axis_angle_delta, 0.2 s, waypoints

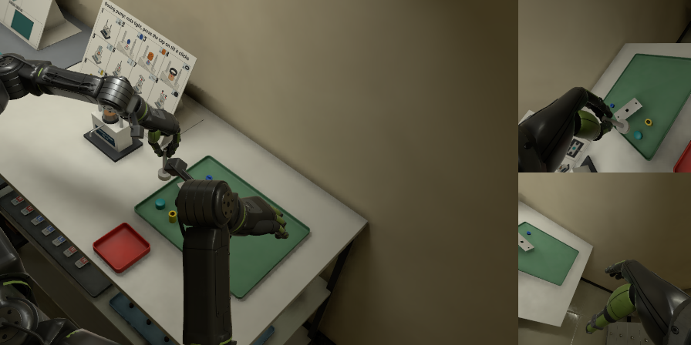R 418 -325 1227, 0 0 -100, 100 0 0, 96, tips 15 -12 123, 21 106 124, 4 106 125, -13 107 122, -28 104 102. L 536 102 1021, -1 0 -100, -96 28 1, 3, tips 15 -37 124, 24 -56 126, 6 -54 126, -10 -42 56, -22 -41 51. Base. Camera 9 -709 2017, 50 46 -74, 75 -65 11

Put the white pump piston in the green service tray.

right position: 0.0 0.1 0.0; rotation: -0.47 -0.83 0.30 0.1
left position: -0.3 -8.2 -5.4; rotation: -0.01 -0.02 -1.00 6.6; gripper: 0.0; thumb: 0.1 -1.1 -0.3; index: -0.2 0.6 -0.2; middle: 0.0 0.5 -0.2; ring: 0.0 0.0 0.0; little: 0.1 0.1 0.1
base: 0.0 0.0 0.0
